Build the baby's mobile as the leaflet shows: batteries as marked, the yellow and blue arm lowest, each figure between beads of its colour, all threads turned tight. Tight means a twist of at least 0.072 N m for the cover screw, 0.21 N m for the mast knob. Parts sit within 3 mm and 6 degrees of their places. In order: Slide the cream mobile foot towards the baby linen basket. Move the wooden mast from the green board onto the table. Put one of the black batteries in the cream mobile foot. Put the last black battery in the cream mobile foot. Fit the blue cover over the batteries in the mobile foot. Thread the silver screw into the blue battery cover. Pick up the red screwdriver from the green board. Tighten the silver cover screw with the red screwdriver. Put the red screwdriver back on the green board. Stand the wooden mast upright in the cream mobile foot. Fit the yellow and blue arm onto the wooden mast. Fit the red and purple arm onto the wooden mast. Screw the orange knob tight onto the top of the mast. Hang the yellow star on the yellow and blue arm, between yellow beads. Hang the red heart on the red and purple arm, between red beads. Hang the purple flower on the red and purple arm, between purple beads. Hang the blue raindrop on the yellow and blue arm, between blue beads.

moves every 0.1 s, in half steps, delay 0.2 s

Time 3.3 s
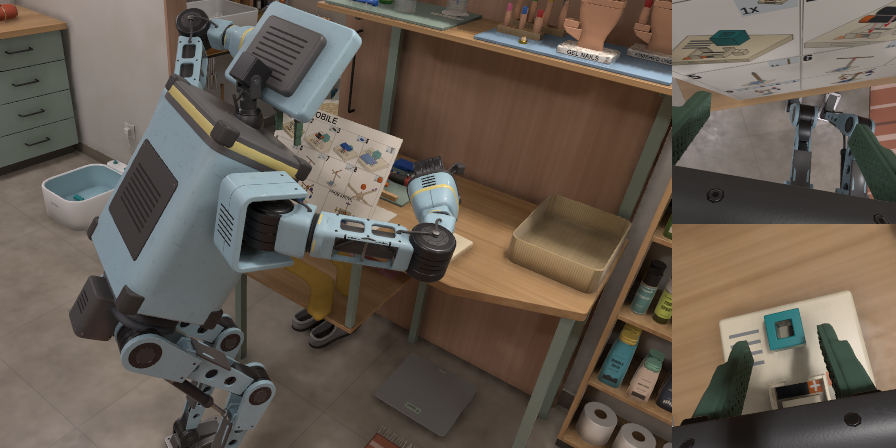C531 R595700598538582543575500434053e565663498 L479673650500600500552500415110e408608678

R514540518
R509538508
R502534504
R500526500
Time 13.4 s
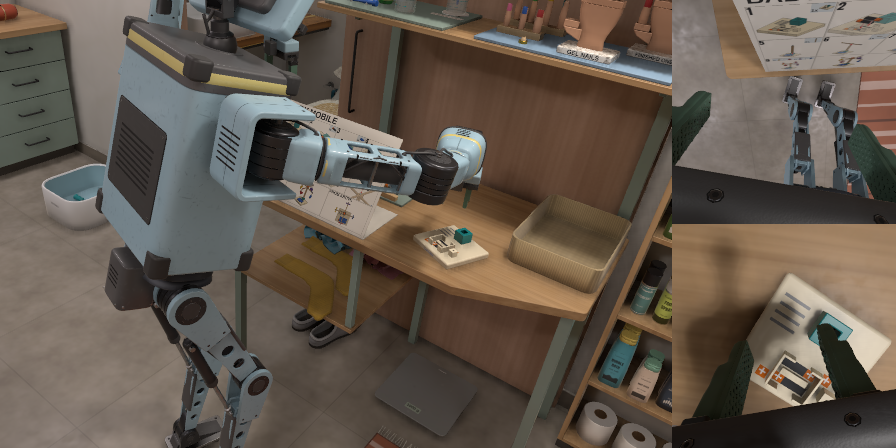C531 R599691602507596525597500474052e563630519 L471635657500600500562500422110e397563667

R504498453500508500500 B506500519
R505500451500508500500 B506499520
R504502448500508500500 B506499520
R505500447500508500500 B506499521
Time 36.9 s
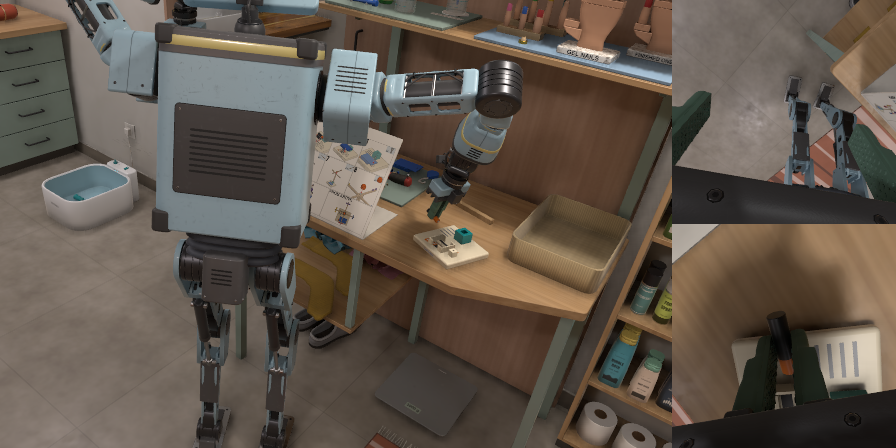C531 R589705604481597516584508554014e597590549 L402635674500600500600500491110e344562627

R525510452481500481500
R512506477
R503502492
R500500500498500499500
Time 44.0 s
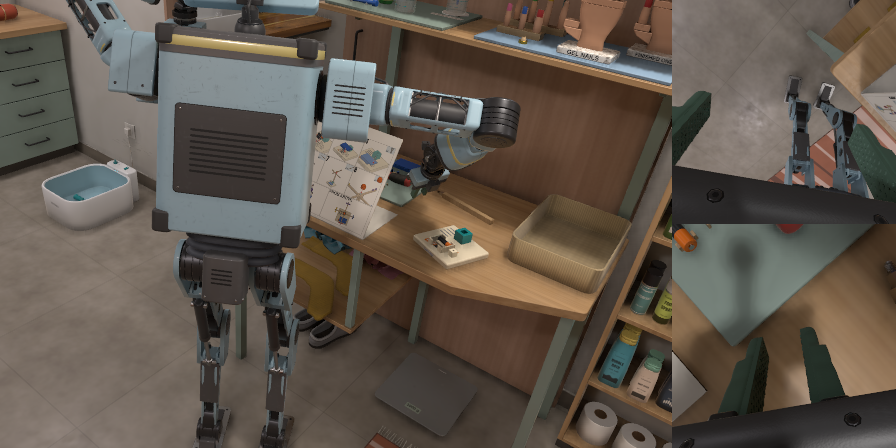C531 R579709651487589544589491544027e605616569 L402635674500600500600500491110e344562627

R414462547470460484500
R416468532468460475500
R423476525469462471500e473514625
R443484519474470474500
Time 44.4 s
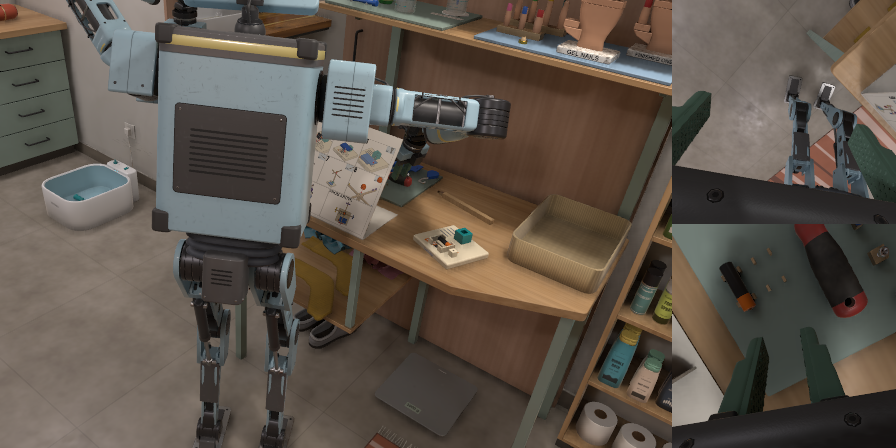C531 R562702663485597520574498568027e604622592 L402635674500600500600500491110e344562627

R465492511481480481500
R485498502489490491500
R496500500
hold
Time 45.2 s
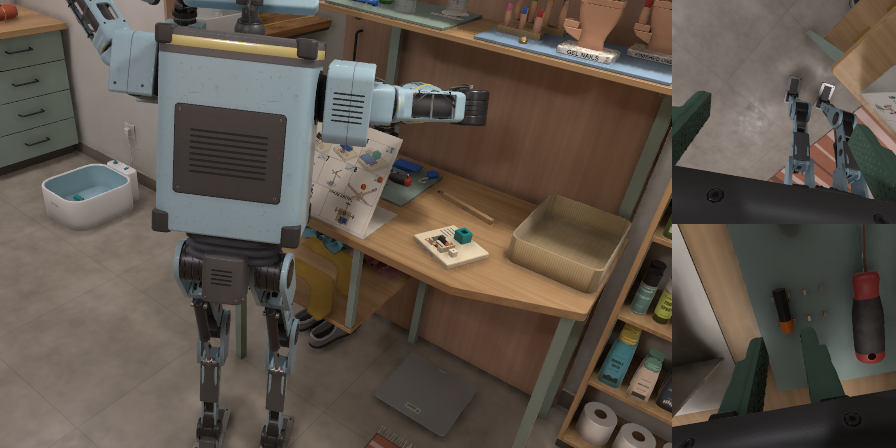C531 R551699667500600500558500581027e599623609 L402635674500600500600500491110e344562627

R501560498
R501560498
R500552500
R500542500
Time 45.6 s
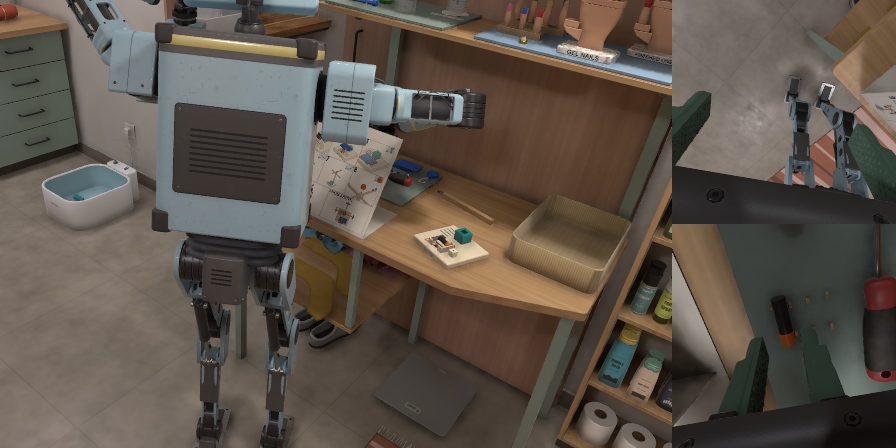C531 R552710666500600500558500581027e597628611 L402635674500600499600500491110e344562627

R500534500
R500524500
R500514500
R500512500
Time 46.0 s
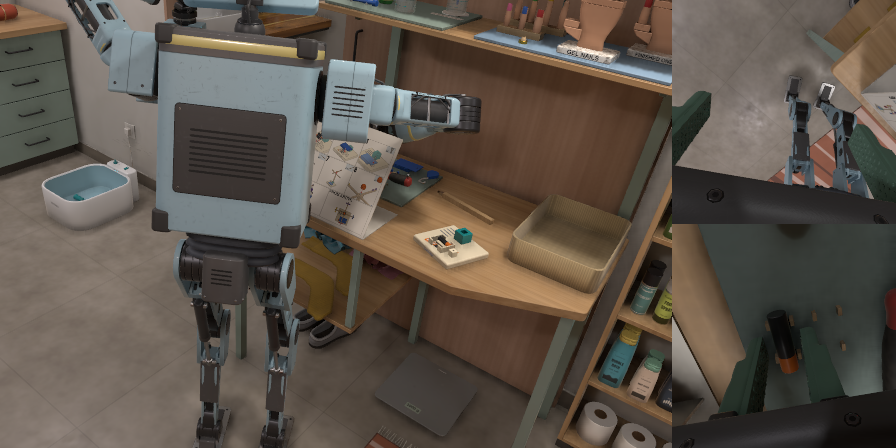C531 R551718666500600500558500581027e596631612 L402635674500600500600500491110e344562627

hold
hold
hold
R500506500
R499502502
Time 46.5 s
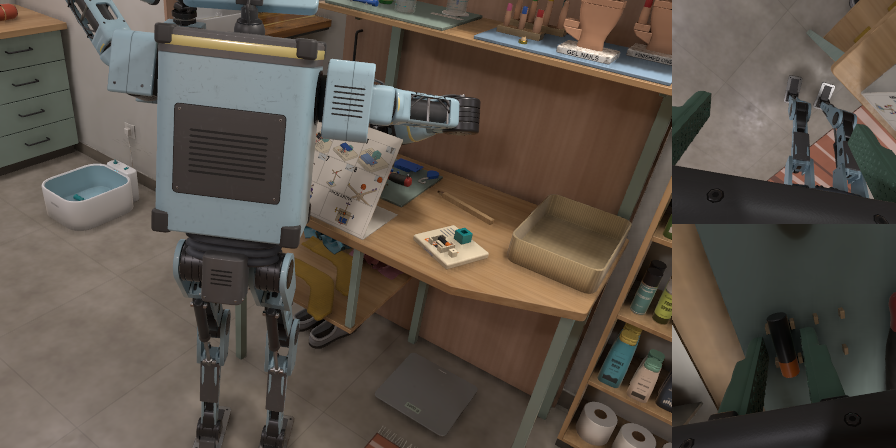C531 R551718666499600500558500581027e596631612 L402635674500600499600500491110e344562627

R499496502
R499492502
R499492502
R499496502500500500496
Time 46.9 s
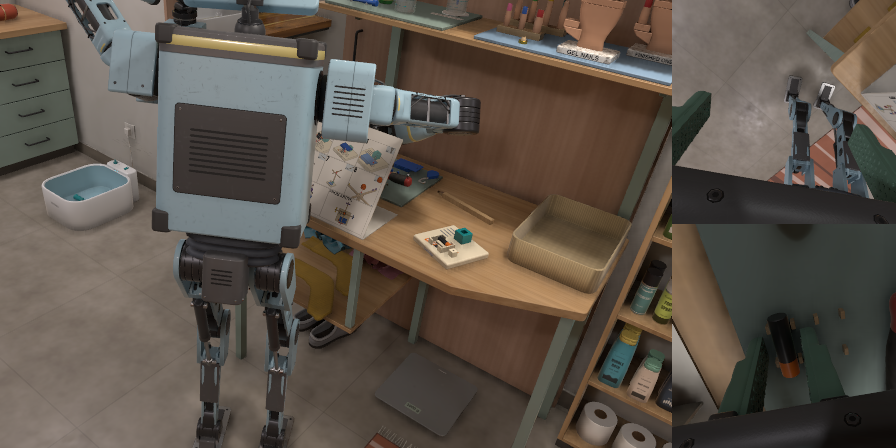C531 R551718667500600500558500581027e596631612 L402635674500600499600500491110e344562627

hold
R500500500500500500496
R500500500
R500500500500500500496
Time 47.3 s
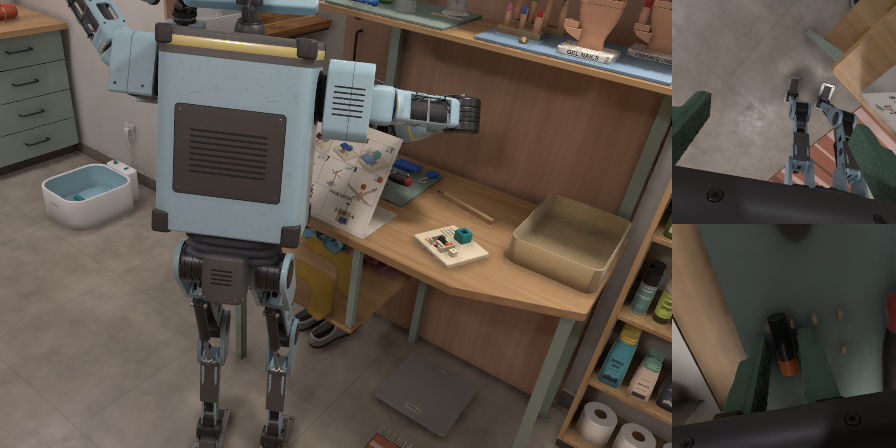C531 R551717667500600500558500581019e596631612 L402635674500600500600500491110e344562627

hold
R500500500500500500496
hold
R500500500500500500496
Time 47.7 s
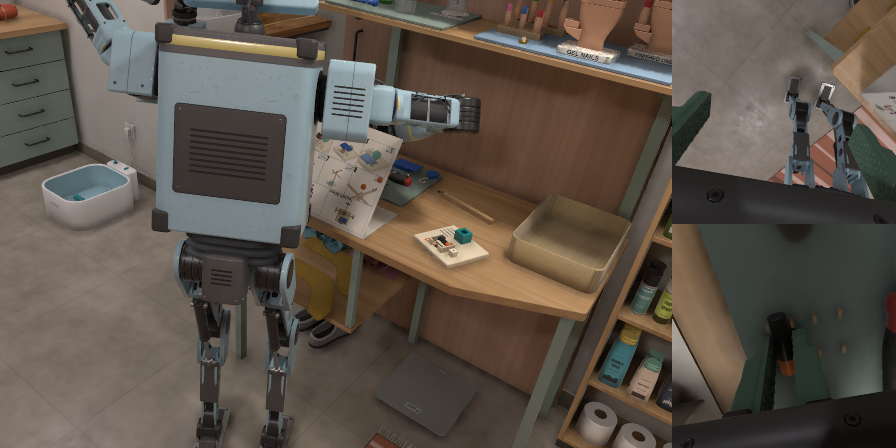C531 R551717667500600500558500581014e596631612 L402635674500600500600500491110e344562627

R500494500
R500484500
R500468500500502500500
R502454497498506499500e507476493
R510448488494516501500
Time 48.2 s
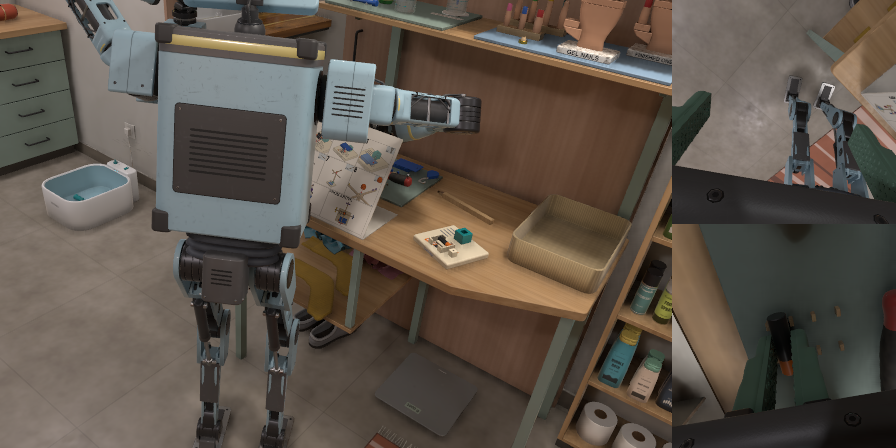C531 R551715667500600500558500581013e597629611 L402635674500600499600500491110e344562627

R521448478492530505500
R533462462490548505500
R543472451489562507500
R547480444490572505500
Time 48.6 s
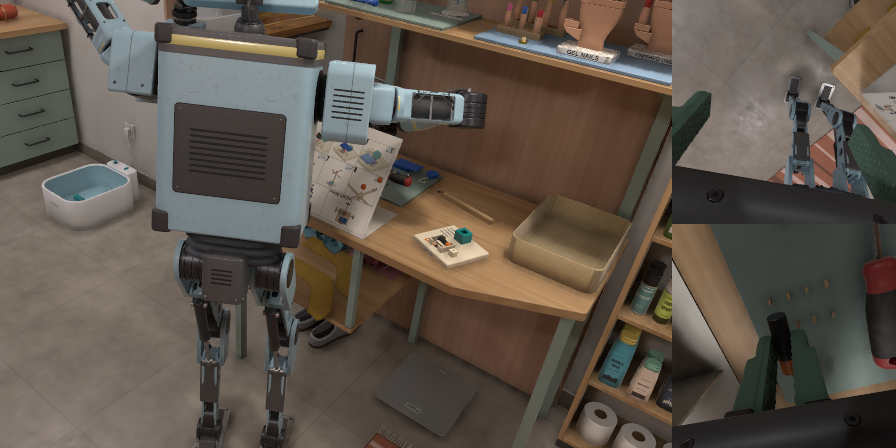C531 R554704663498600497571504570013e600624605 L402635674500600499600500491110e344562627

R549484441491574504500
R548490438492574505500
R547494437495574504500
R545494436497576501500
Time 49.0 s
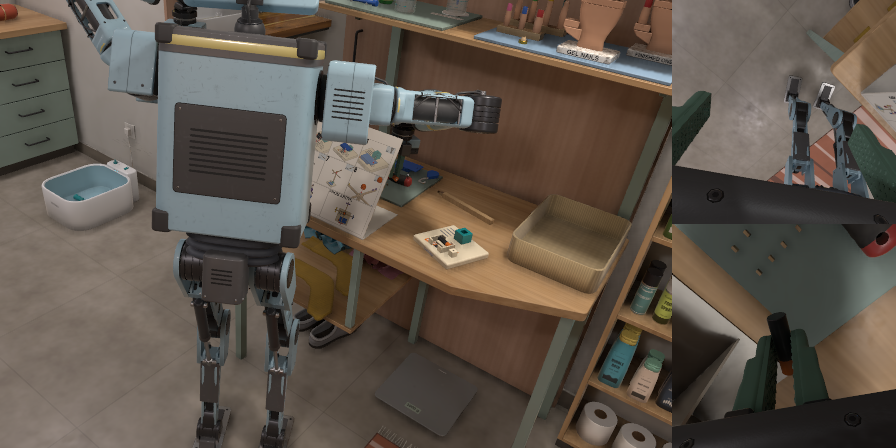C531 R565700651491599492597511524013e604620588 L402635674500600499600500491110e344562627

R543496435497576501500
R539500435498574499500
R537502434498574499500e493478410
R534504434499574497500e487480412
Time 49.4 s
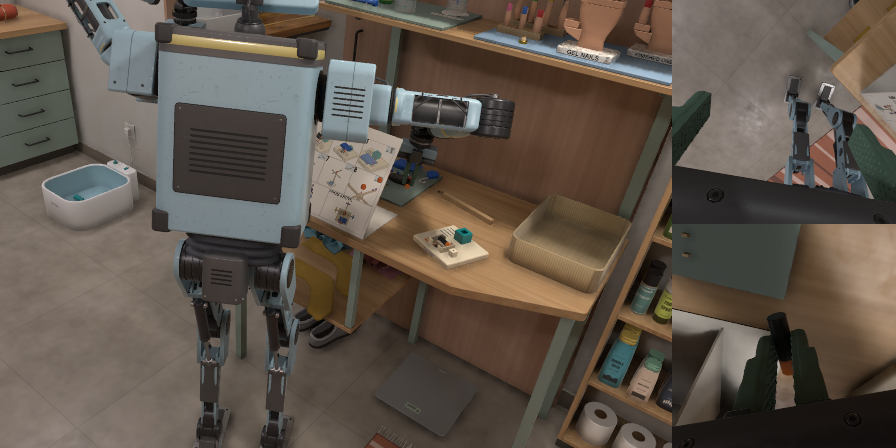C531 R573699639486599496596512474013e605616574 L402635674500600499600500491110e344562627

R533506433499576497500e482480416
R529508431499576497500e478478422
R525508433499576497500e475476423
R521510433500576496500e471480430
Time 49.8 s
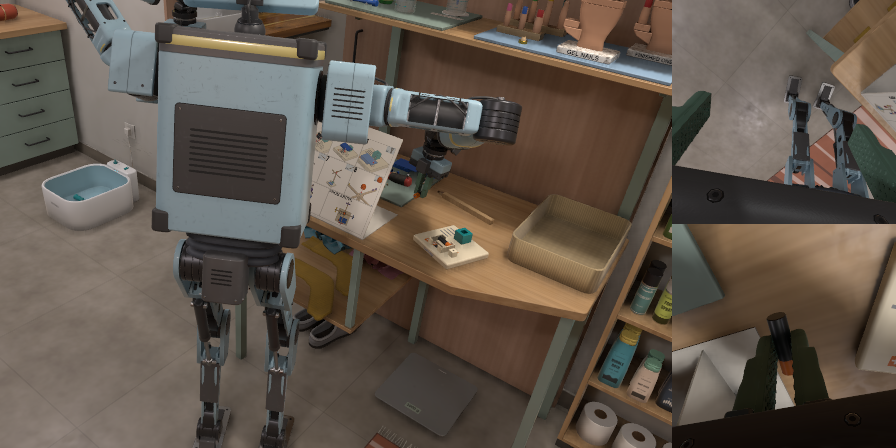C531 R581700623488599503562510422013e601610551 L402635674500600500600500491110e344562627

R518512433500574496500e470480431
R514512436502574497500e468484438
R512512436501576498500e466488441
R509512437498576499500e466494448
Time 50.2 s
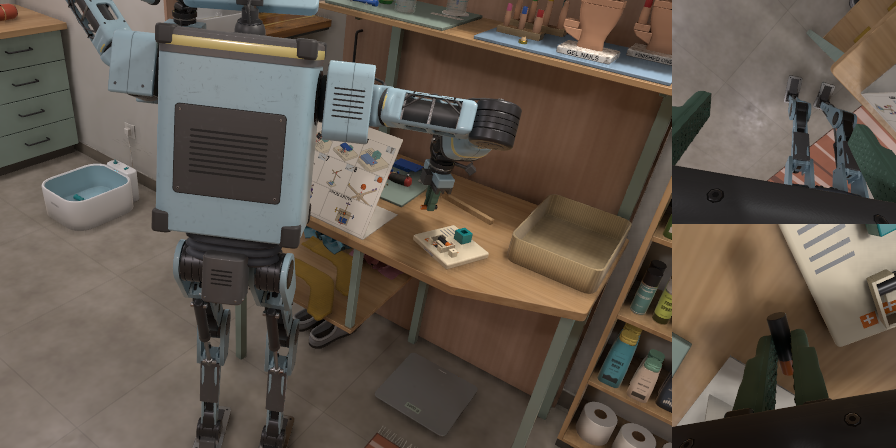C531 R585702610493599508518509402013e596607540 L402635674500600499600500491110e344562627

R509512440497576498500e467500451
R510512443496576500500e469504455
R508514446494574501500e473508464
R508512450491570504500e479508473
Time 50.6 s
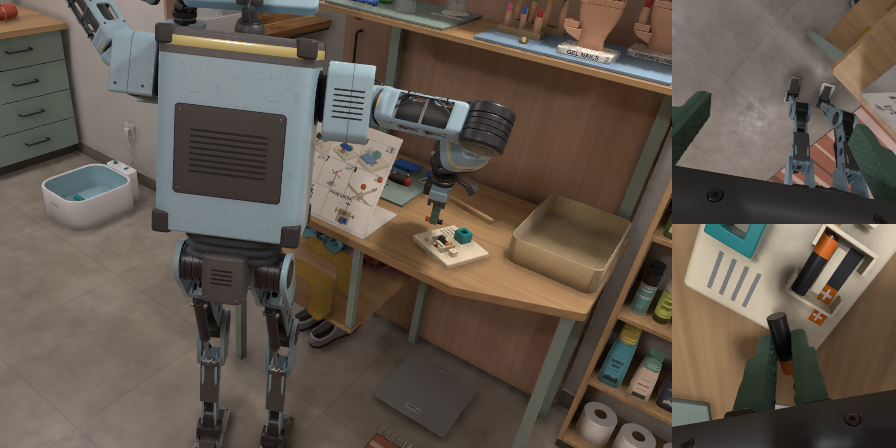C531 R587704597500600510462509408013e589606528 L402635674500600500600500491110e344562627

R507510459490564505500
R506506471492550505500
R505504482493532503500
R503502492496516502500
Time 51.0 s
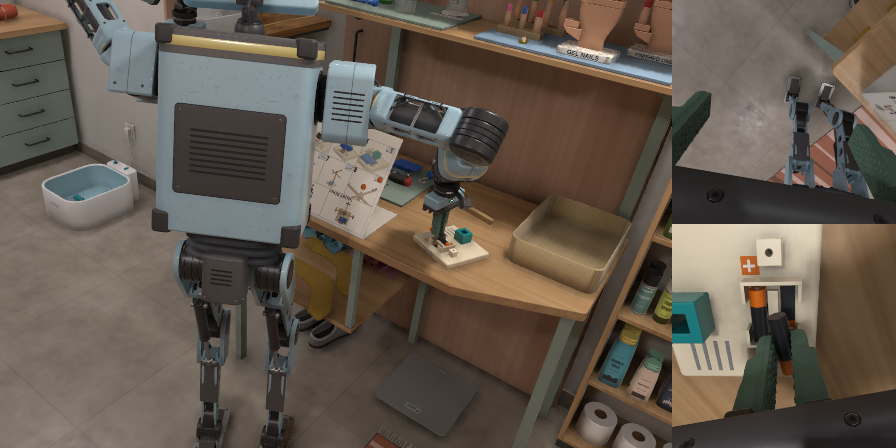C531 R589707586501600502418502443013e584608521 L402635674500600500600500491110e344562627

hold
R500500500
hold
hold
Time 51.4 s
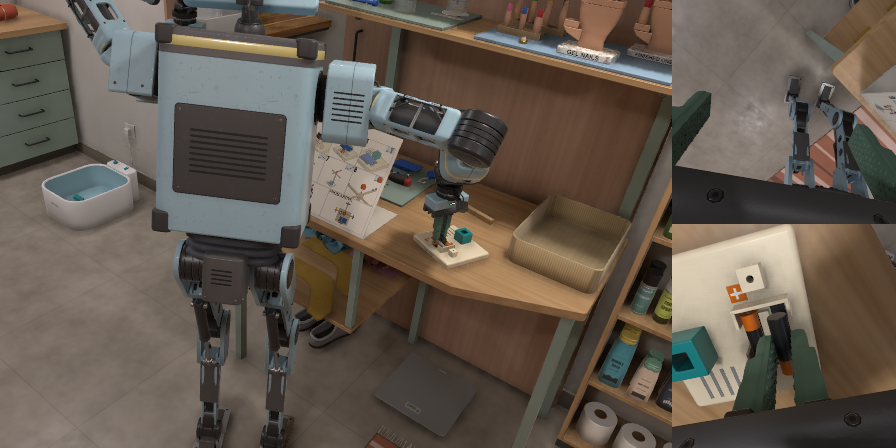C531 R590708584500600500412500452013e584608521 L402635674500600499600500491110e344562627

R500504500505500503500
R502508501510500506500
R502512501511498505500
R503516499510498504500
R501516498
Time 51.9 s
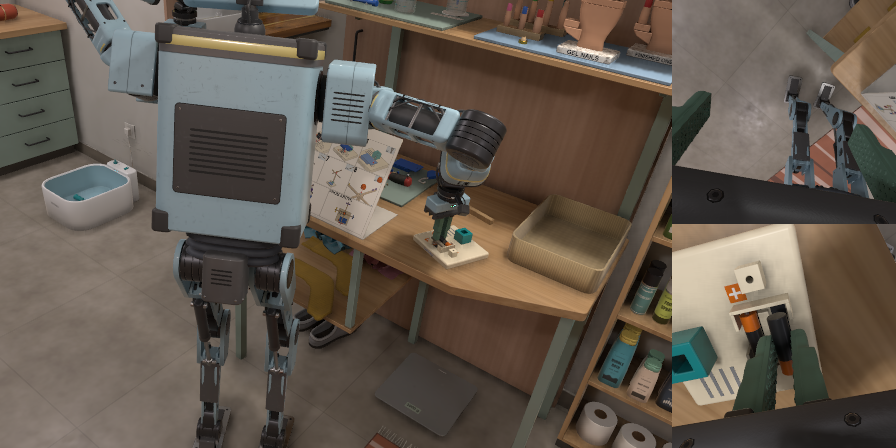C531 R590709584497600505412500452013e583608520 L402635674500600499600500491110e344562627

R500514500498500499500
R500514500493500496500
R500516500492500495500
R500516500490500496500
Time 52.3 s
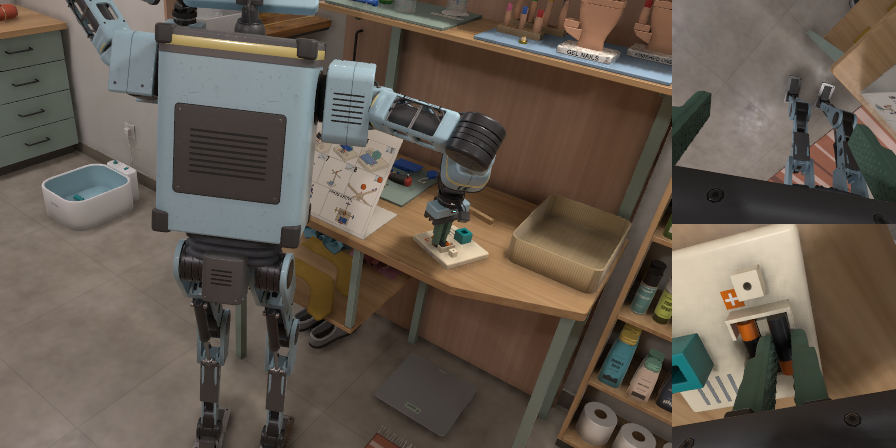C531 R590712584497600506413500451013e583609520 L402635674500600499600500491110e344562627

R500514500492500497500
hold
R501506498498500499510
R501506498498500499505
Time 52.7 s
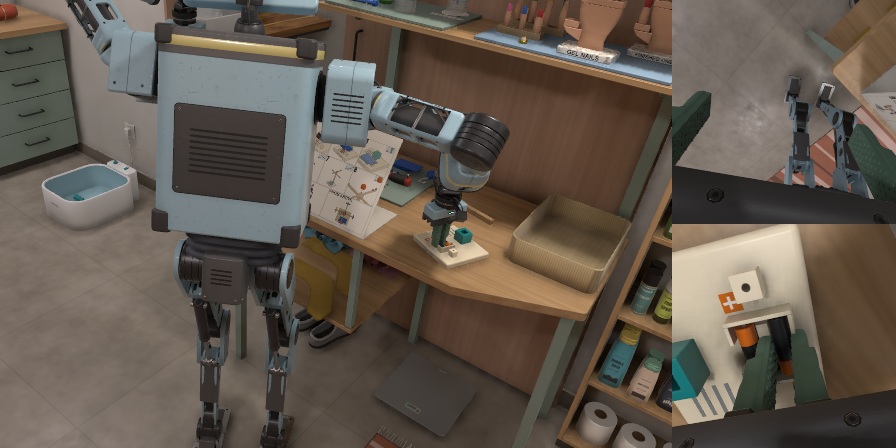C531 R590714584500600501413500451013e586611524 L402635674500600499600500491110e344562627

hold
R502508501
hold
hold
R502506501
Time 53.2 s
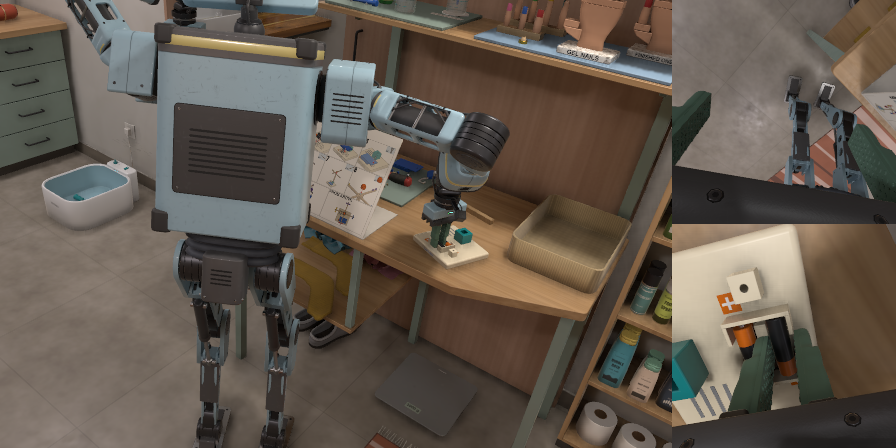C531 R590714584500600500413500451018e586611524 L402635674500600499600500491110e344562627

R502498501
R502490501
R502482501
R499480502
R499488502
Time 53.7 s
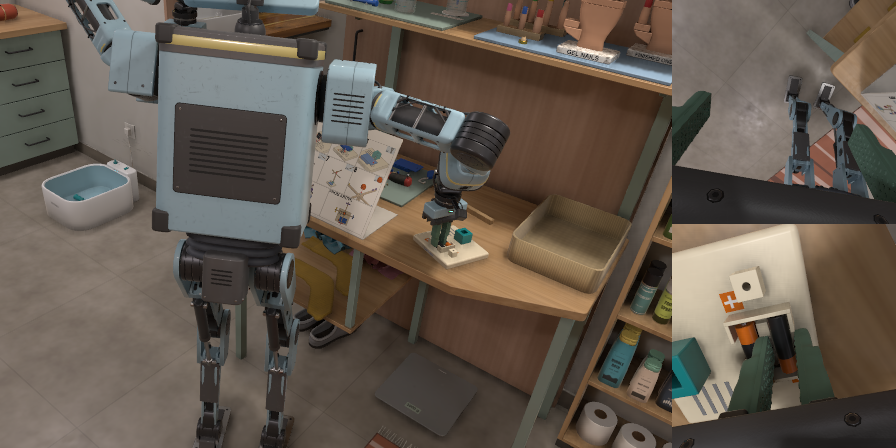C531 R590713584500600500413500451018e586610524 L402635674500600499600500491110e344562627

hold
hold
R500500500500500500496
hold
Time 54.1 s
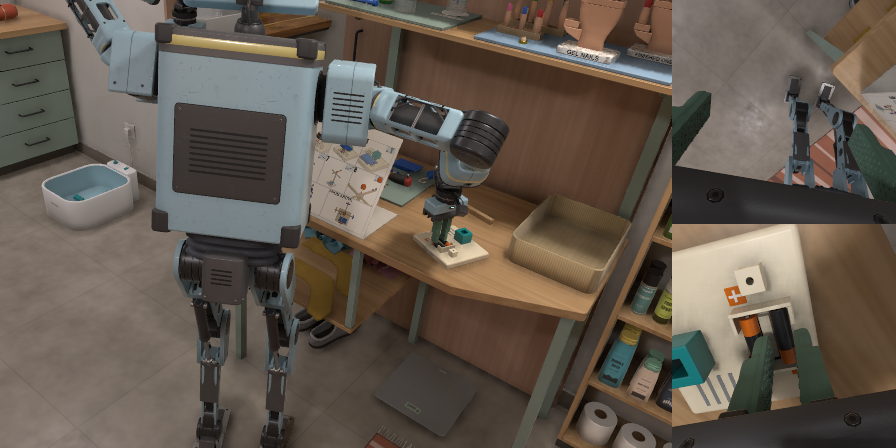C531 R590711584500600500413500451018e585609523 L402635674500600500600500491110e344562627

R498500499500500500496
hold
R500502500500500500497
Re497506493
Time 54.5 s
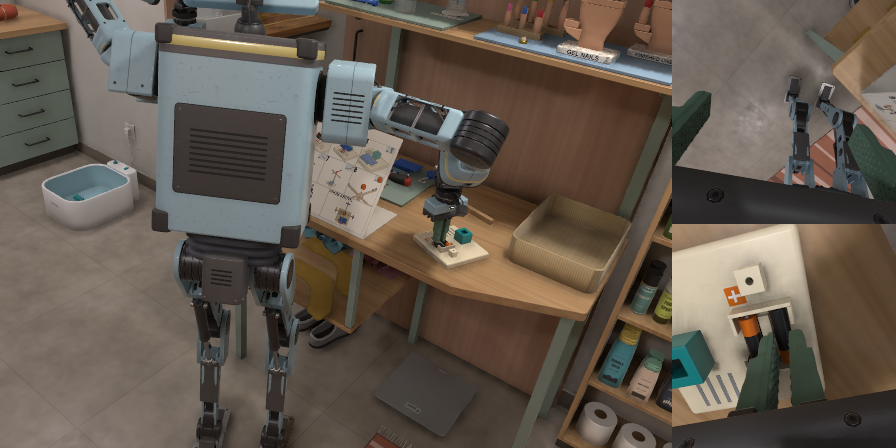C531 R590711584500600500413500451010e585609523 L402635674500600499600500491110e344562627

R500500500500500500497
hold
hold
hold
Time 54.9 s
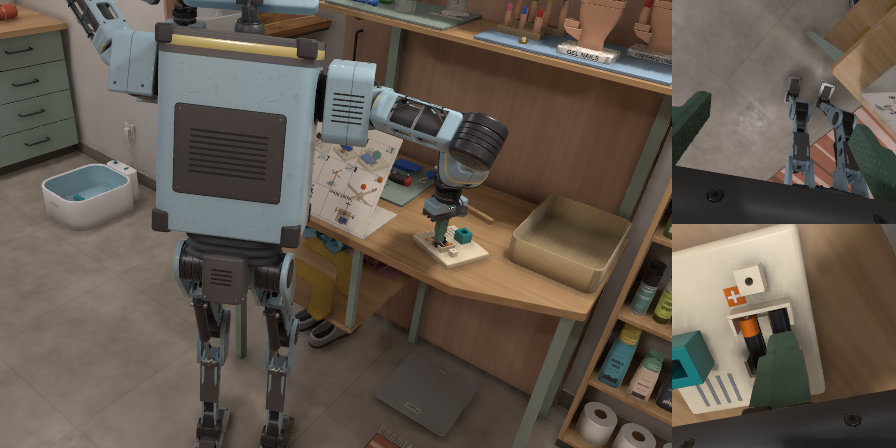C531 R590711584500600500413500451000e585610522 L402635674500600499600500491110e344562627

R500502500
R500506500
R502512501
R502516501
R500518500
R498522499
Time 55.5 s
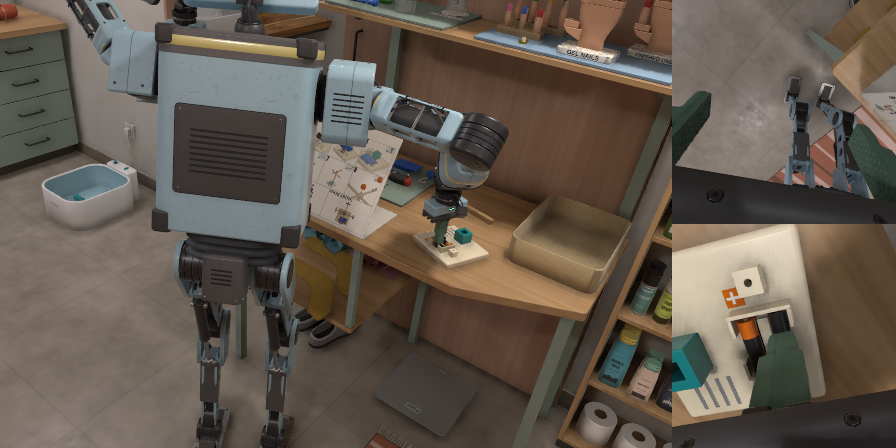C531 R590712585500600500413500451000e586611523 L402635674500600500600500491110e344562627

R498524499
R498526499
hold
hold
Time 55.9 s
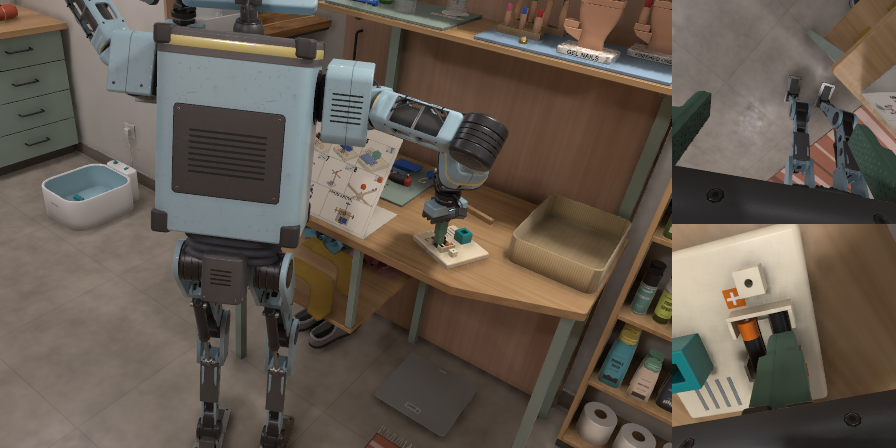C531 R590712585501600500413501451000e586611523 L401635674500600499600500491110e344562627

R498518499
R498506499
R498482503501498503500
R496458514502490504500
R491448537507474504500
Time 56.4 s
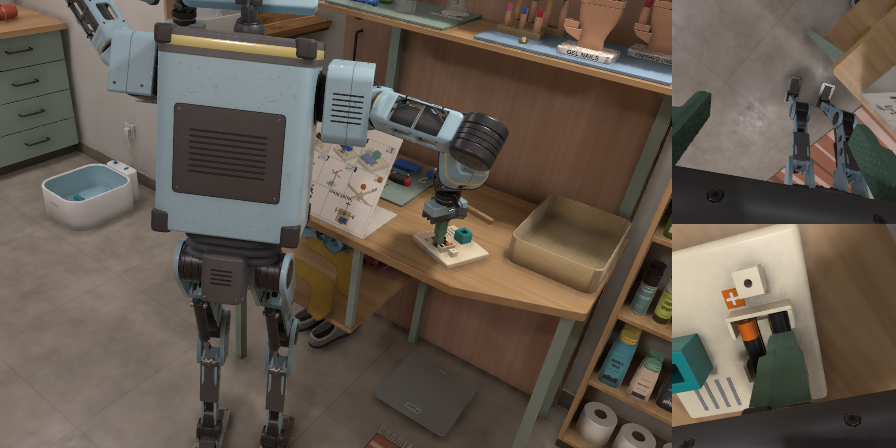C531 R590712584500600500413500451000e585610523 L402635674500600499600500491110e344562627

R486456560512456507540e512496515
R485474585514440511540e530510535
R485490599516428512540e545518557
R487500603518424509540e549524573
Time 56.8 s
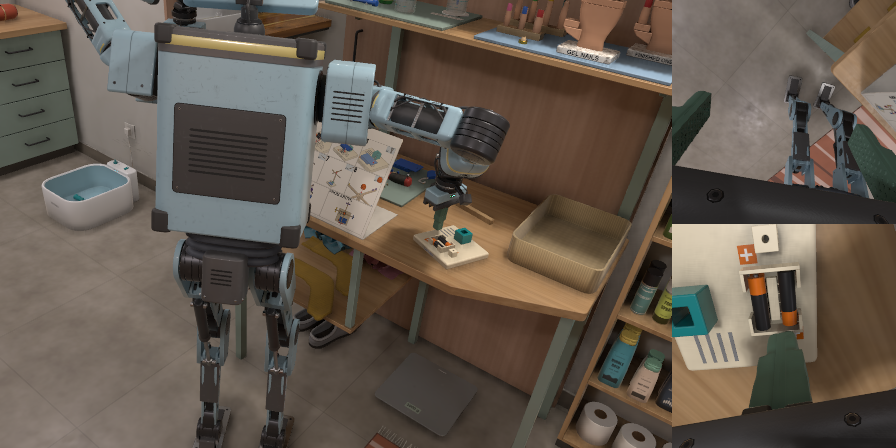C531 R588703592496600505423500436000e586608524 L402635674500600500600500491110e344562627

R490502602519422507540e546522576
R489506600518422505500e544522584
R491508596518422502500e539520593
R493508597516420501500e534516592
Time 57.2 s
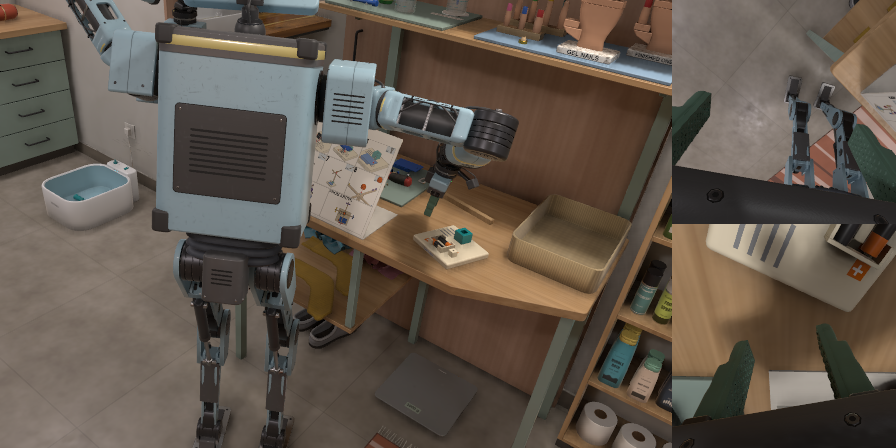C531 R585702613484598512469507405058e596612538 L402635674500600500600500491110e344562627

R493508597515420498500e528518598
R493502597517422496500
R491500593516422493500
R492498592514422492500
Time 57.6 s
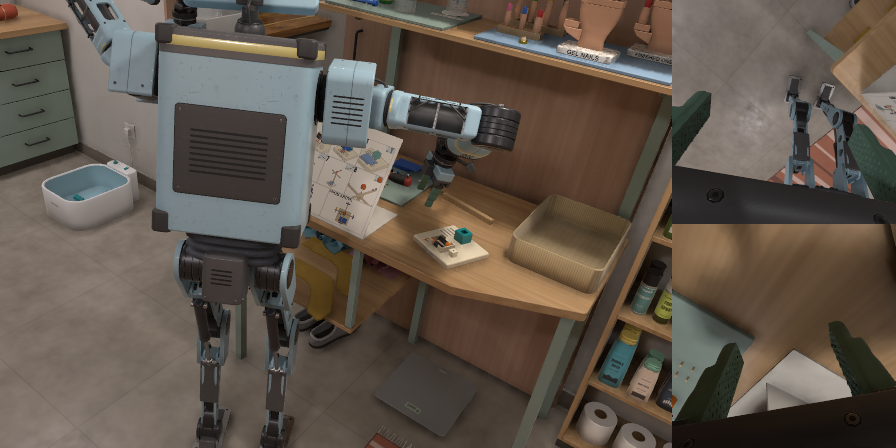C531 R584704634475596512527519405069e603616559 L402635674500600500600500491110e344562627

R491496593513422491500
R491496593511422490500
R491496593512420489500
R493494595512420489500e480502603
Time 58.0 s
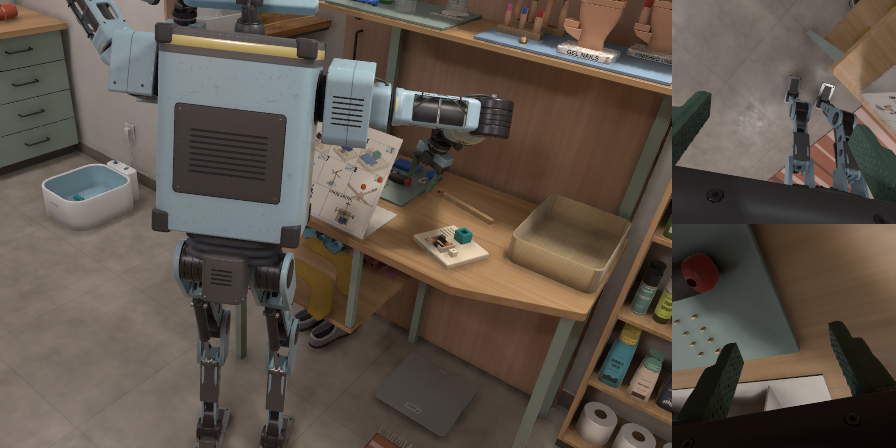C531 R582703657474596507579525444069e605619587 L402635674500600500600500491110e344562627

R494494593510422488500e472498601
R493492595509422486500
R493492595509420486500
R494496593508422484500
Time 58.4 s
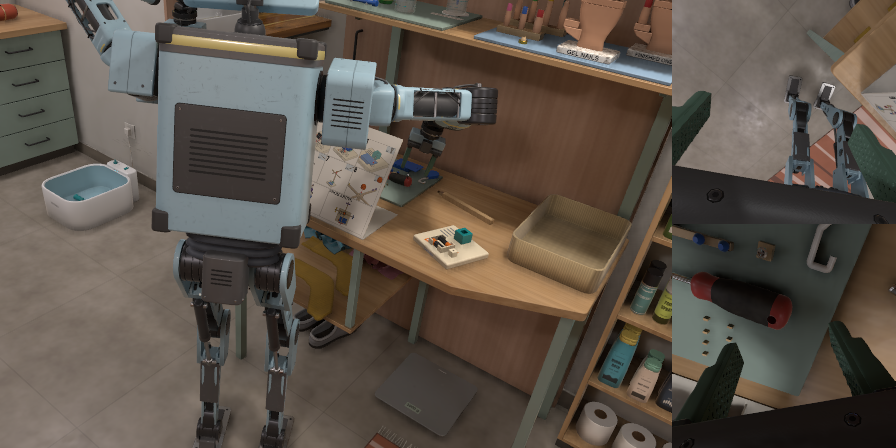C531 R580702677480598501598520501069e599619609 L402635674500600500600500491110e344562627

R495492594508422484500
R493490590507424485500
R493490583505430484500
R495492565506448487500
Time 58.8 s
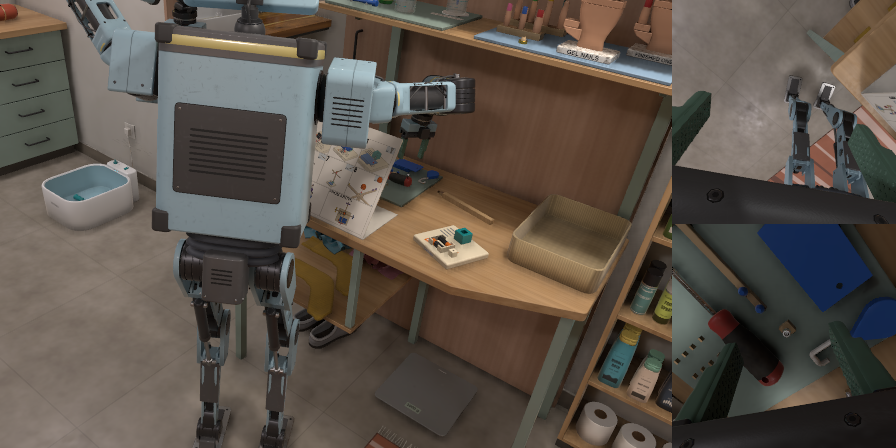C531 R579701696490600498586509550069e591621624 L402635674500600499600500491110e344562627

R497494543504466490500
R500498519502482497500
hold
hold
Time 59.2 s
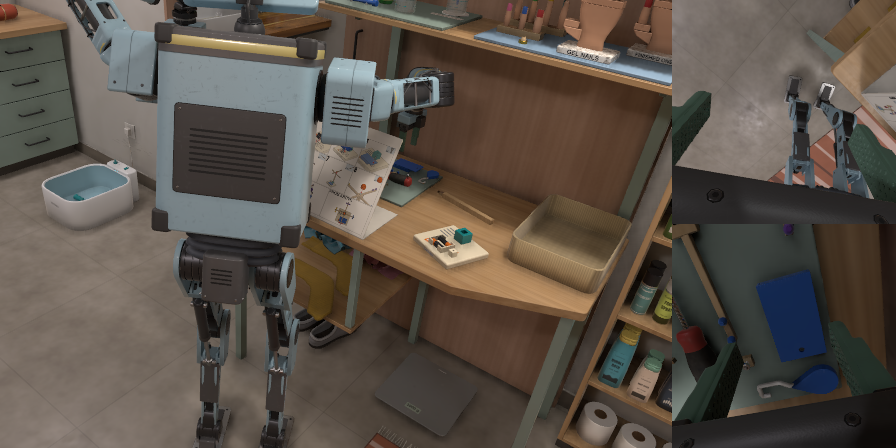C531 R577699710500600499558501581069e580622637 L402635674500600499600500491110e344562627

hold
R502512501
R502526501
R502542501501502498500
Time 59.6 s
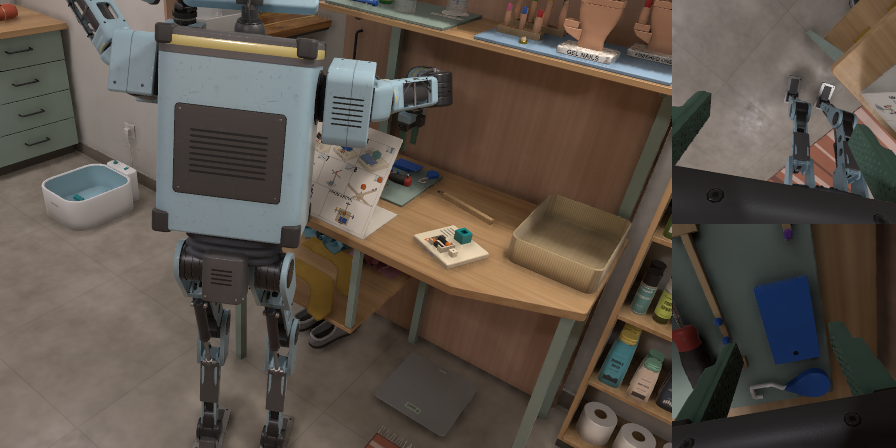C531 R578699710500600500557500582069e580622636 L402635674500600500600500491110e344562627

R502550501
R502552501
R502548501
R499542502
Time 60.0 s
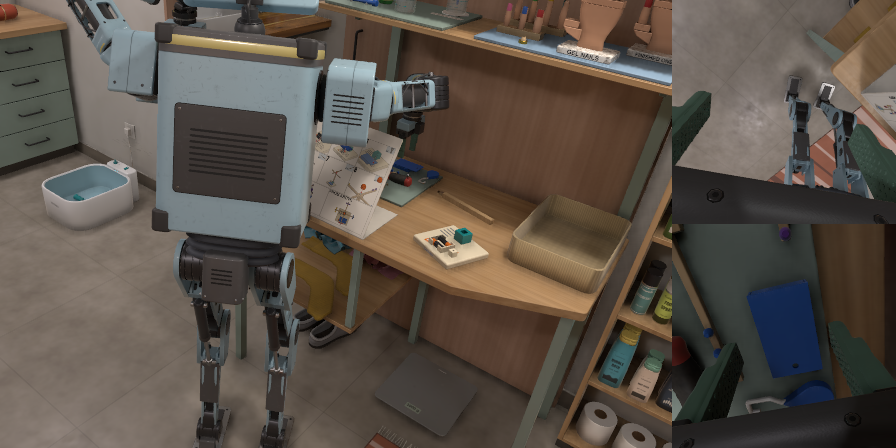C531 R578707711500600500558500581069e578626638 L402635674500600499600500491110e344562627

R500534500
R500522500
R500514500
R500508500
